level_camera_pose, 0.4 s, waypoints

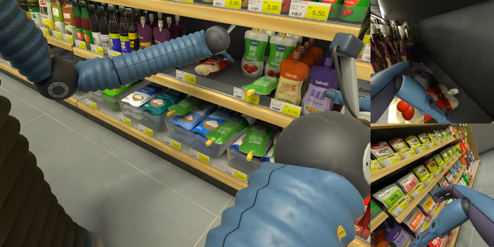R 286 209 341, 33 26 91, 94 0 -34, 116, tips 15 -27 139, 23 111 142, 6 111 142, -11 111 137. L 122 403 1034, 45 68 58, 73 9 -68, 116, tips 15 27 139, 23 -110 142, 6 -111 142, -11 -111 138. Camera 866, -1 58 81, 100 2 0
R572552335533526591594500466116t500500500i500500500m500500500r500500500 L531601508545568558573509432116t500500500i500500500m500500500r500500500

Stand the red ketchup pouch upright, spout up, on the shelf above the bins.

L531602509543570556574508433115t500495502i500505500m500505500r500504500
